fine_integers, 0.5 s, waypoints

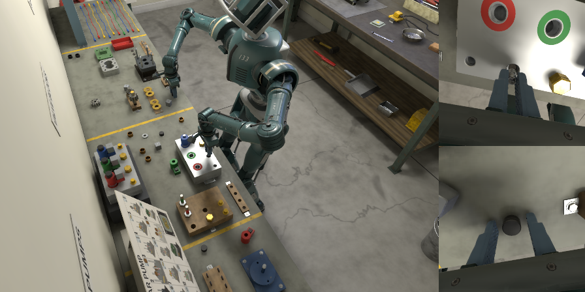R 329 -329 14, 0 -1 -100, 0 -100 1, 40. L 360 207 91, 0 0 -100, 1 -100 0, 11. Base. Camera 729 1041 1160, -30 -59 -75, -90 44 1
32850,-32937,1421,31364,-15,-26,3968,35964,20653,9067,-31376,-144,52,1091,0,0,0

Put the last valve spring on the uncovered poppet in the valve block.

32841,-32946,1508,31366,-14,-16,3968,36089,20613,9063,-31396,-228,-63,43,-12,9,0
